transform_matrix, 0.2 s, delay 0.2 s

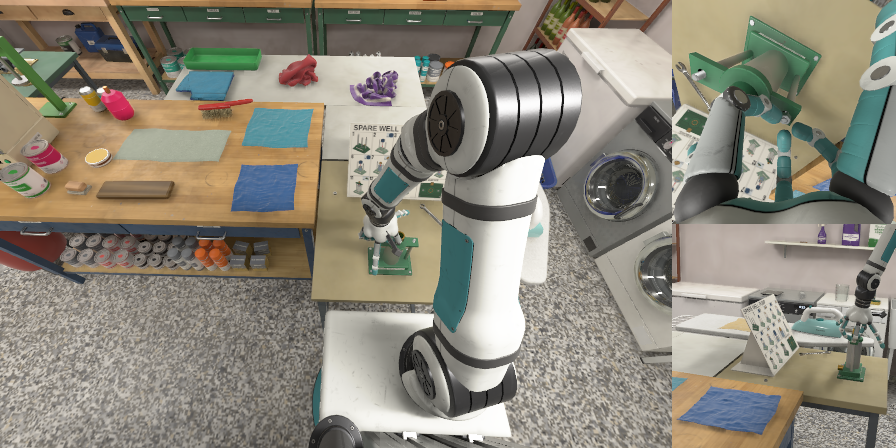R 451 59 169, 14 -16 -98, 50 87 -7, 19, tips 0 -17 133, 112 -36 129, 10 15 132, -10 14 132, -112 -36 129. Base. Camera 11 190 938, 54 2 -84, 3 -100 0
matrix: -0.857 0.496 0.139 0.451 0.475 0.866 -0.156 0.059 -0.197 -0.067 -0.978 0.169; gripper: 0.019; thumb: 0.000 -0.017 0.133; index: 0.112 -0.036 0.129; middle: 0.010 0.015 0.132; ring: -0.010 0.014 0.132; little: -0.112 -0.036 0.129
base: 0.000 0.000 0.000

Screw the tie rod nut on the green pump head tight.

matrix: -0.502 0.863 0.048 0.457 0.841 0.501 -0.203 0.062 -0.200 -0.061 -0.978 0.168; thumb: 0.000 -0.017 0.132; index: 0.113 -0.036 0.129; middle: 0.010 0.014 0.132; little: -0.112 -0.036 0.130
